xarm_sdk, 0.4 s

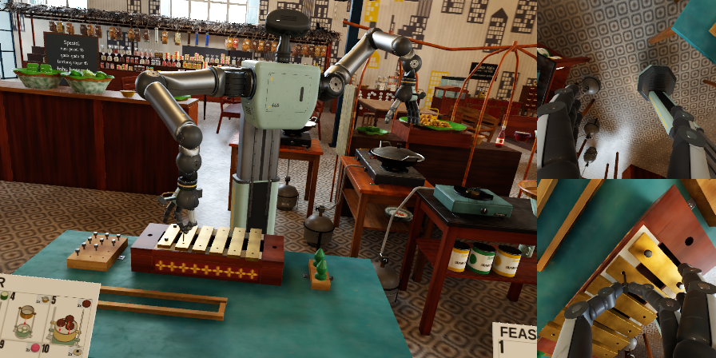R 420 -491 959, -9 -3 -100, -94 -34 9, 6, tips 0 -14 143, 23 78 145, 0 10 145, -23 82 144. L 313 463 1305, 0 0 -100, 0 -100 0, 126, tips 0 76 145, 23 -74 147, 0 -74 147, -23 -74 147. Base. Camera 1542 -759 1517, -85 43 -31, 42 90 9
right.set_servo_cartesian([419.5, -490.6, 959.5, 174.8, 0.1, -70.1])
right.set_gripper_position(37)
right.move_thumb(0.0, -13.7, 142.9)
right.move_index(23.0, 78.4, 144.8)
right.move_middle(0.0, 9.5, 144.6)
right.move_ring(-23.0, 81.6, 143.9)
left.set_servo_cartesian([313.2, 462.5, 1305.4, 180.0, 0.1, 0.0])
left.set_gripper_position(850)
left.move_thumb(0.0, 75.7, 144.9)
left.move_index(23.0, -74.1, 146.5)
left.move_middle(0.0, -74.1, 146.5)
left.move_ring(-23.0, -74.1, 146.5)
base.move(0.0, 0.0, 0.0)

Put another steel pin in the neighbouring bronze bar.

right.set_servo_cartesian([421.6, -491.2, 955.7, 174.9, 0.1, -70.1])
right.set_gripper_position(0)
right.move_thumb(0.0, 11.8, 128.3)
right.move_index(23.0, 78.7, 145.1)
right.move_middle(0.0, -28.2, 118.3)
right.move_ring(-23.0, 81.2, 144.0)
left.set_servo_cartesian([313.4, 462.7, 1305.3, 180.0, 0.2, 0.0])
